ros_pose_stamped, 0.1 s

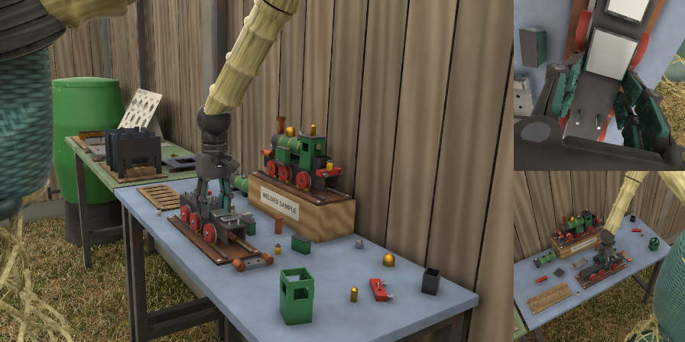R 573 -73 89, -1 0 -100, -96 28 1, 50. Base. Camera -166 -903 484, 71 65 -26, 68 -73 2
pose: {position: {x: 0.5730, y: -0.0726, z: 0.0889}, orientation: {x: 0.600, y: -0.800, z: -0.003, w: 0.003}}
gripper: {position: 0.0497}
base: {forward: 0.0000, left: 0.0000, turn_left: 0.000}

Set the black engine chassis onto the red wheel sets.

pose: {position: {x: 0.5722, y: -0.0728, z: 0.0876}, orientation: {x: 0.599, y: -0.800, z: -0.005, w: 0.000}}
gripper: {position: 0.0390}
